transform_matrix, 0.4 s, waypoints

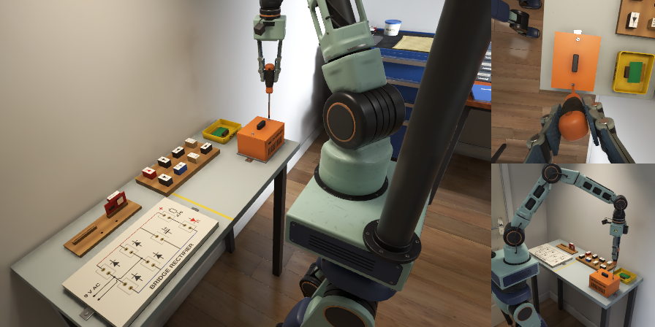R 423 -366 266, 1 -1 -100, 93 37 1, 31. Base. Camera -75 551 655, 45 -67 -59, -85 -53 -4
matrix: -0.366 0.930 0.012 0.423 0.930 0.367 -0.014 -0.366 -0.018 0.006 -1.000 0.266; gripper: 0.031
base: 0.000 0.000 0.000

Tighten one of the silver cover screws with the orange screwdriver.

matrix: -0.377 0.926 0.010 0.424 0.926 0.377 -0.013 -0.365 -0.016 0.005 -1.000 0.259; gripper: 0.022
